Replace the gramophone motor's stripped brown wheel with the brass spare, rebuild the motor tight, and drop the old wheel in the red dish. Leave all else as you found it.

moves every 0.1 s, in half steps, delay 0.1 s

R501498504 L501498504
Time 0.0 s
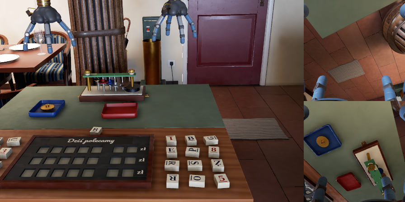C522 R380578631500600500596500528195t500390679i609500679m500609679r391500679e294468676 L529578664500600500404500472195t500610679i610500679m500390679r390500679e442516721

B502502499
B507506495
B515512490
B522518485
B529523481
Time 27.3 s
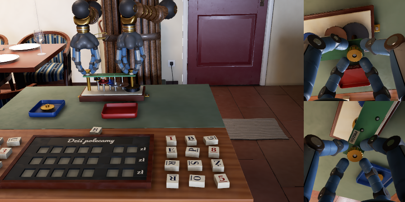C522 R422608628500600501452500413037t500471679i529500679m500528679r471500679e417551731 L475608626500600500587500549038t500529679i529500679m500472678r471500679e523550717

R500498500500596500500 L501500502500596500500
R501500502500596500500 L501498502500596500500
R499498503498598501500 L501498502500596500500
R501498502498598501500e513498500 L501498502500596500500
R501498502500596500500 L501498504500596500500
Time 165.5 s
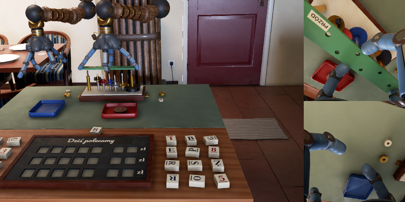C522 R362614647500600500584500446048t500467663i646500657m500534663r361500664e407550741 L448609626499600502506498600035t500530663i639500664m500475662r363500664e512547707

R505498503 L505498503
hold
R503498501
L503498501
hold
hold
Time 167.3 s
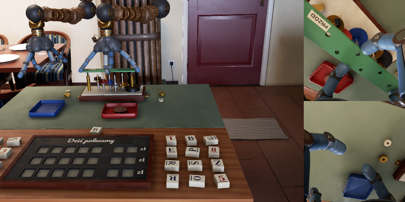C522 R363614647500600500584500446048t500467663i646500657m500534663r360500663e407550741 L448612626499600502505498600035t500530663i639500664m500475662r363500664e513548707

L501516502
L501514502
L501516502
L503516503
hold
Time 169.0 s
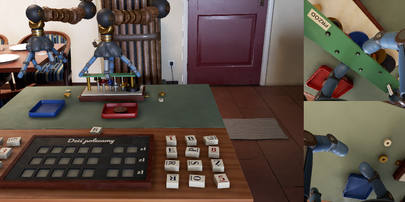C522 R363614647500600500584500446034t500473662i646500658m500526662r360500663e407550741 L448618626499600502504498600043t500534663i641500662m500471662r362500663e513548707

Rt500499501i501500499m500502502r497500497 L503486503t500499499i504500496r495500496
Rt500500501i504500496r498500498 L503470501500502500500i504500496r496500497
Ri503500497 L501462502i506500494
Ri503500497 L504460501500502500500i504500497
Ri504500496 L520458496500514500500
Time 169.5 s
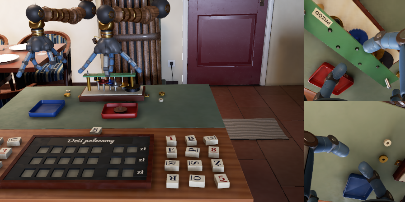C522 R363614647500600500584500446032t500474663i643500660m500526662r354500658e407550741 L448613626499600502505498600049t500534664i642500661m500466663r355500658e513548707

L539460490500526500500i504500496
L560478483500534500500i502500498
Ri503500497 L571496479498536501500i501500499
L577502477498536501500
L579502477499536498500
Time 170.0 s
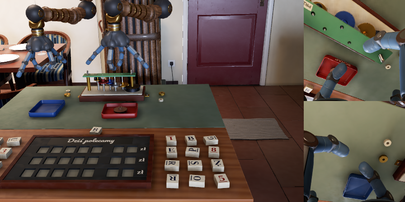C522 R363614647500600500584500446033t500474663i643500660m500526663r354500658e407550741 L460606622498600502529499596049t500535664i646500657m500466663r354500658e516548709

L579508479499536498500
R501498502i503500497 L575516480497536499500
L571526479498538501500
R505500503 L569534480500538500500
R525510500i503500497 L568542482499536498500
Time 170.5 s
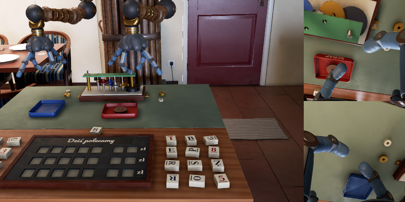C522 R363614647500600500584500446033t500474663i641500662m500526663r354500658e407550741 L480610616499600501561500579049t500535664i646500657m500466663r354500658e521549711

R548522499 L564548484497536499500
R567536499i503500497 L562550484497536499500
R578546500i503500497 L562550482497536499500
R582554499i506500494 L560550483497536499500
R575558499 L558550484498536501500
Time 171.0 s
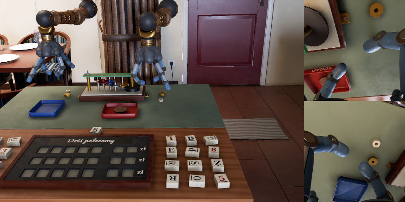C522 R376622647500600501584500446033t500474663i639500664m500526663r354500658e408550746 L497623611500600501584499554049t500535664i646500657m500466663r354500658e524549711

R561552499 L552544485498532501500
R542538501 L542536488497526499500
R523520501 L523518495497516499500
L508504499
L501498502
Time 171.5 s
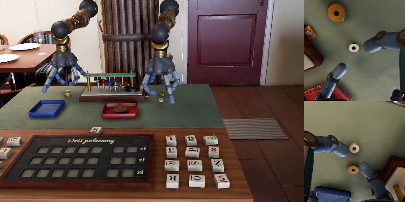C522 R390634646500600501584501446033t500474663i640500663m500526663r354500658e408550748 L509634607500600501596500529049t500535664i646500657m500466663r354500658e525549709

hold
hold
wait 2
R498498501 L498498501
hold
hold
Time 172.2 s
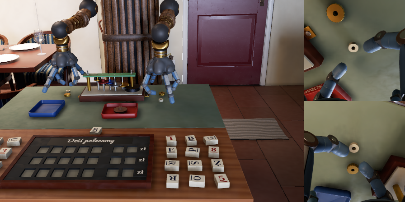C522 R390634646500600500584500446033t500474663i640500663m500526663r354500658e408550748 L509634607500600500596500529049t500535664i646500657m500466663r354500658e525549709

hold
R501504502 L501502502t500495499m500506500
R501508502 L501508502
R500512500 L501512502m500505499
R500514500 L499514503m500505500
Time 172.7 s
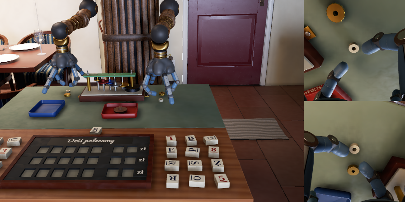C522 R390635646500600500584500446033t500474663i640500663m500526663r354500658e408550747 L509635607500600500596500529041t500530663i646500657m500470663r354500658e525549709

R501516502 L499516503m500503500
R501518502 L501516502t500503500
R501516502 L501516502t500498498i498500501m500505497r501500501
R501516502 L501516502t500497500i499500500m500501500r499500500
R501516502 L501516502t500497499i499500501m500504498r501500501
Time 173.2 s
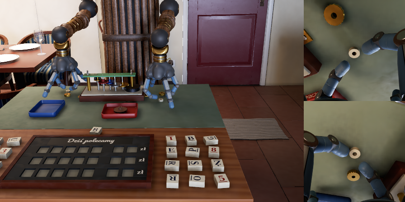C522 R390640646500600501584500446033t500474663i640500663m500526663r354500658e408550746 L509640607500600500596500529035t500530662i645500658m500475662r355500658e525549708

R501512502 L501514502t500495497i497500503m500508495r505500504
R501508502 L501510502t500498501i501500499m500498501r501500500
R501508502 L501506502i501500499m500496502r496500496
R501506502 L501504502r495500496
R501504502 L501504502r495500496
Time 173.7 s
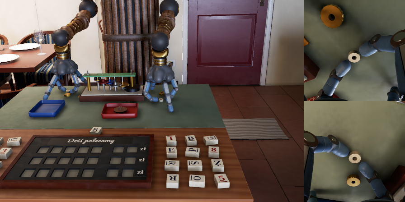C522 R390643646500600501584500446033t500474663i640500663m500526663r354500658e408550746 L509643607500600500596500529031t500526663i645500658m500475662r359500662e525549707

L501502502r495500496
Lt500501500r497500497
hold
hold
Rt500505500m500495500 Lt500496500m500504500
hold
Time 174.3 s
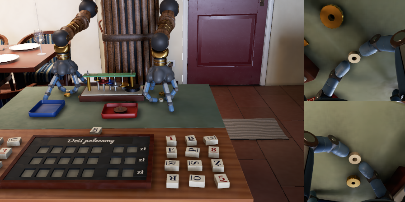C522 R390644646500600500584500446033t500474663i640500663m500526663r354500658e408550746 L509643607500600500596500529032t500526662i646500657m500474662r354500658e525549707

Lt500496500m500504500
Rt500505500m500495500 Lt500496501m500504501
Rm500495500 Lt500496501m500504501
Rt500504500 Lt500496501m500504501
Rt500499500m500499500 Lt500495500m500505500
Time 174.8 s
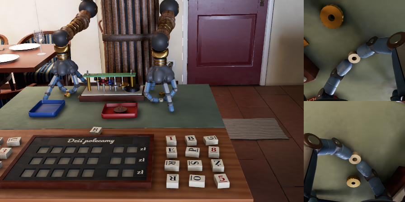C522 R390644646500600500584500446019t500481663i640500663m500519663r354500658e408550746 L509643607500600500596500529020t500520663i646500657m500480663r354500658e525549707

Rt500502498i505500496m500497497r502500502 Lt500499499m500502499
Rt500504497i501500499m500494495r507500506 Lt500498497i497500503m500505496r503500503
Rt500506496i496500503m500492494 Lt500496496i493500506m500508494r508500506
Ri492500506m500493496r508500506 Lt500495496i492500506m500508494
Ri493500505r508500506 Li492500506r508500506
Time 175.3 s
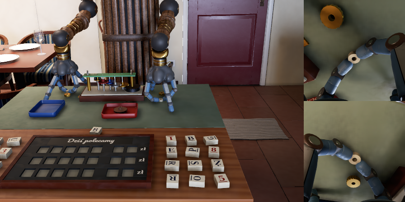C522 R390644646500600500584500446016t500482662i639500664m500518661r359500662e408550746 L509644607500600500596500529016t500518662i643500660m500482662r356500660e525549707

Ri496500502r508500506 Li492500506m500507496r508500506
Ri499500500r508500506 Li492500506
Rr508500506 Lr508500506
R500496500 L501498502i492500505r508500505
R500488500i501500499r508500505 L501490502
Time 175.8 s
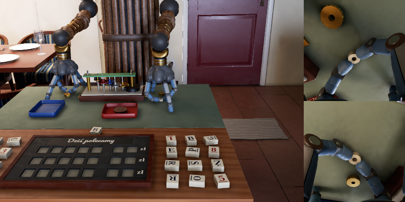C522 R390643646500600500584500446016t500482662i628500671m500517662r364500666e408550746 L509643607500600500596500529015t500518662i636500665m500482662r363500665e525549707

R500482500r508500505 L501482502i492500505r508500505
R501478502r507500504 L500478500i492500505r508500505
R504468501500500500500r508500504 L497468503i492500505r508500505
R510454497500496500500 L490454507i491500505r509500505
R522438491500494500500r506500503 L475438514i491500504r509500504
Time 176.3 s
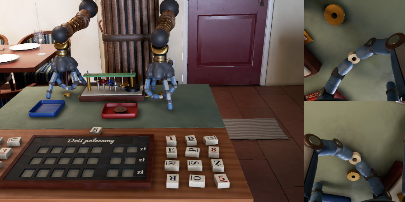C522 R390638645500600500584500446016t500482662i624500674m500517662r375500673e408550747 L509638607500600500596500529015t500518662i625500672m500482662r374500672e525549708

R536422482500492500500r506500503 L459426524i493500503r508500504
R545414475500490500500 L447420532
R550412471500490500500 L440422534
R557418467502490499500 L434428536
R564426465502490499500 L429434540
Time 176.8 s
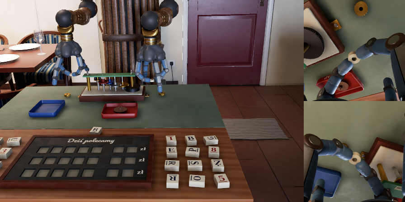C522 R400617640500600499588500453016t500482662i624500674m500517662r383500677e407550745 L497619613500600499596500529015t500518662i616500676m500482662r384500677e524550714

R569442461500492500500 L431442539
R571460460500492500500 L433454538
R563484467502492499500 L440476536
R548510474501494497500 L451500530
R532520483499496498500 L466512519
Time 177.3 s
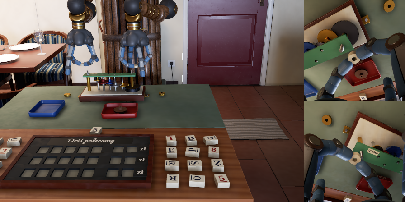C522 R417604630499600500592501460016t500482662i624500674m500517662r383500677e408551732 L479605623500600500596500529015t500518662i616500676m500482662r385500677e523550717

R515514495 L484512509
R504506501
hold
hold
hold
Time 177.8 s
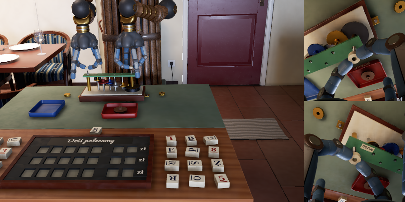C522 R422608628500600500593500462016t500482662i624500674m500517662r383500677e408551730 L475608625500600500596500529015t500518662i616500676m500482662r385500677e522550717

R498500501 L501502502
R498504501 L501506502
R501506502 L501508502
R501508502 L501508502
R501508502 L501508502
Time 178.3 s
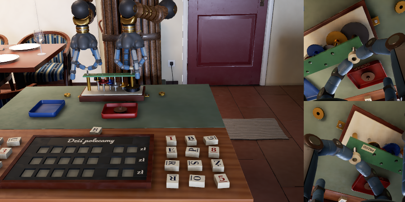C522 R421609627500600500593500462016t500482662i624500674m500517662r383500677e408551730 L475609625500600500596500529015t500518662i616500676m500482662r385500677e522550717

R501508502 L503508501
hold
L501502502
hold
hold
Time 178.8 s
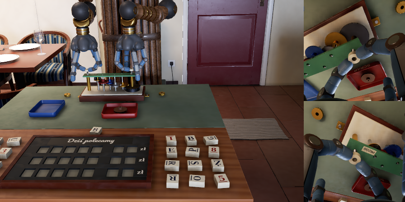C522 R421611627500600500593500462016t500482662i624500674m500517662r383500677e408551730 L475611625500600500596500529015t500518662i616500676m500482662r385500677e522550717

R501506502 L501506502
R501516502 L501514502
R501518502 L501516502
R501516502 L501514502
L501508502
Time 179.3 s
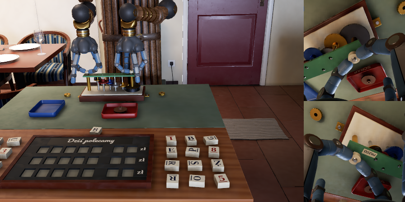C522 R421613627500600500593500462016t500482662i624500674m500518662r383500677e408551731 L475613625500600500596500529015t500518662i616500676m500482662r385500677e522550718

R501502504
hold
hold
Rt500504497i505500497m500495497r501500500 L501500502500498500500t500496498m499505497
R501498502500498500500t500501499i502500499m500498499 Lt500499499m500502499
